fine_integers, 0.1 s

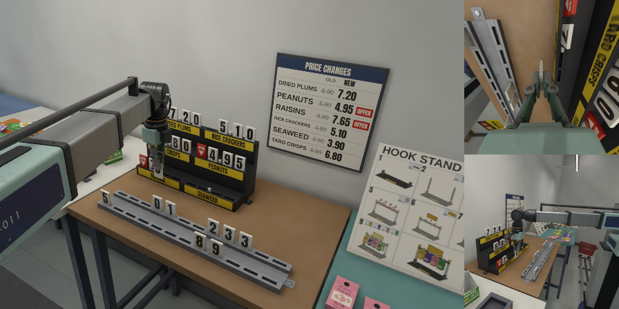R 320 -727 101, 0 1 -100, -1 -100 -1, 5. Base. Camera -296 -53 612, 41 -78 -46, -87 -49 5
31996,-72710,10091,-31364,93,0,474,0,0,0

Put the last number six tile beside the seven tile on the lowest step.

32797,-77130,9691,-31415,122,-37,0,-12,-3,1
